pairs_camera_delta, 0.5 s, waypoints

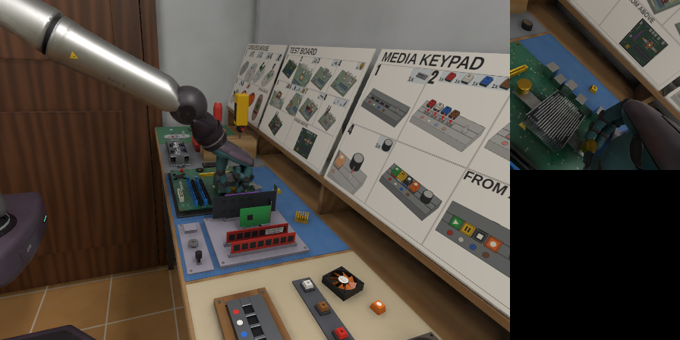R -54 44 729, -7 92 38, 88 -13 47, 10, tips 14 34 124, 24 61 125, 6 58 125, -10 41 57, -21 40 52. Base. Camera 372, 6 -92 -38

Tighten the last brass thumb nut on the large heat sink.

position x=-1 y=+0 z=+2 rotation rx=-2.8 ry=+44.2 rz=+17.8 grip=-10 thumb thumb_x=+3 thumb_y=+15 thumb_z=-5 index index_x=-1 index_y=-8 index_z=-3 middle middle_x=+0 middle_y=-6 middle_z=-3 ring ring_x=-1 ring_y=+1 ring_z=-1 little little_x=+0 little_y=+0 little_z=+0 | base forward=+0 left=+0 turn_left=+0.0
